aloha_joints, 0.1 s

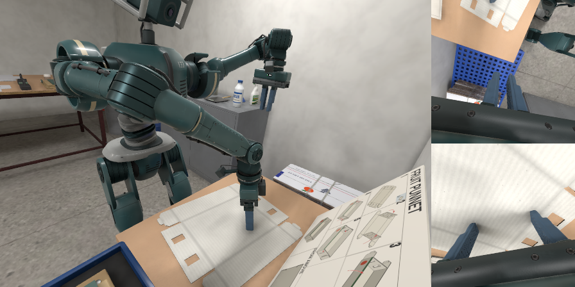R joints 95 -1 -122 79 -86 52 -134, 477 60 846, 15 10 -98, -56 83 0, 90. L joints 143 59 -122 120 -61 91 -30, 356 252 1123, 0 -1 -100, -99 -11 0, 14. Torso joints 409. Base. Camera 696 -373 1274, -61 68 -41, 72 69 9
[2.490, 1.025, -2.131, 2.092, -1.061, 1.581, -0.518, 0.12, 1.654, -0.016, -2.138, 1.375, -1.501, 0.903, -2.347, 0.82, 0.409, 0.000, 0.000, 0.000]

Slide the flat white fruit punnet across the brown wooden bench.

[2.459, 1.043, -2.167, 2.098, -1.111, 1.543, -0.377, 0.12, 1.637, -0.037, -2.143, 1.360, -1.511, 0.897, -2.342, 0.82, 0.409, 0.000, 0.000, 0.000]
